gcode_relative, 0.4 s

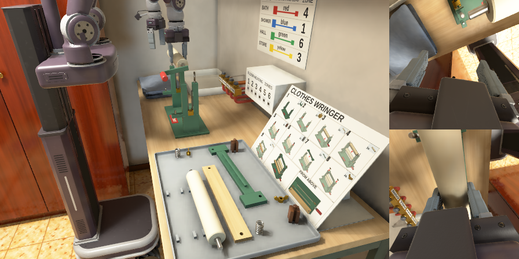R 411 -46 324, -1 0 -100, -100 -1 1, 48. L 350 200 348, 0 0 -100, -56 -83 0, 94. Base. Camera 237 -1185 592, 18 86 -47, 98 -22 -3

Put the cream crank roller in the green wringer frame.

T1 G91 G1 X4.7 Y4.0 Z-8.2 A0.0 B-0.2 C0.0 S37.5
T2 G91 G1 X-3.4 Y0.1 Z1.0 A0.0 B-0.1 C0.0 S94.0
